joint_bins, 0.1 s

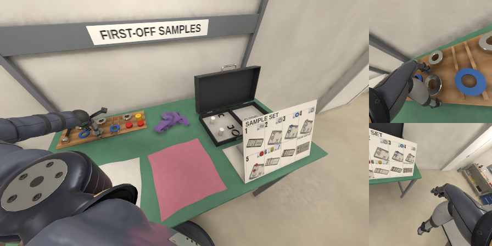R joints 1 77 46 115 84 -103 16, 387 -471 1225, 0 0 -100, 100 0 0, 96, tips 15 -12 123, 21 106 124, 4 106 125, -13 107 122, -28 104 102. L joints 88 108 -121 89 46 -43 84, 264 750 880, 0 0 -100, -28 -96 0, 83, tips 15 2 124, 24 -96 126, 6 -96 125, -10 -40 66, -21 -39 59. Torso joints 747. Base. Head 32 46. Camera 119 42 1460, 59 36 -72, 52 -85 0

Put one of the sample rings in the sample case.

128 128 128 128 128 128 128 255 128 128 128 128 128 128 128 128 128 128 128 128 128 128 128 128 128 128 128 128 128 129 220 128 128 128 128 128 128 128 128 128 128 128 128 128 128 128 128 128 128 128 128 128
